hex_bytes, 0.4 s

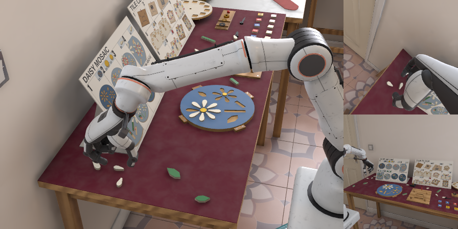R -184 896 946, 21 98 4, -95 20 23, 38, tips 22 24 171, 22 104 164, 9 62 105, -14 57 94, -31 55 85. Base. Camera 969, -2 61 79, 100 3 0

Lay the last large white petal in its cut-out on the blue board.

7219987CE7416D04E6D5A826880787811799809800800800800800800800800800800800800
